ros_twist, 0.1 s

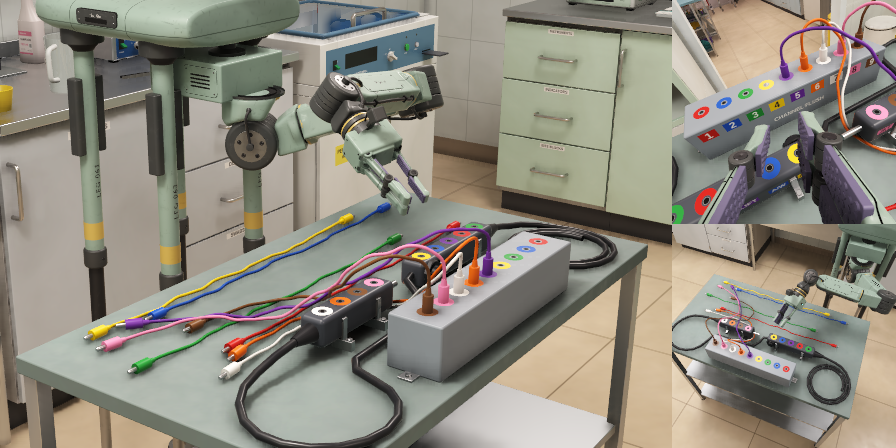R 785 -268 1006, 83 -27 -49, -40 -90 -19, 25. Base. Camera 1705 -1760 1576, -55 77 -33, 81 59 1

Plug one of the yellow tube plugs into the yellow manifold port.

twist: {linear: {x: -0.180, y: 0.136, z: 0.006}, angular: {x: 0.36, y: 0.37, z: -0.45}}
gripper: {position: 0.025}
cmd_vel: {linear: {x: 0.000, y: 0.000}, angular: {z: 0.00}}
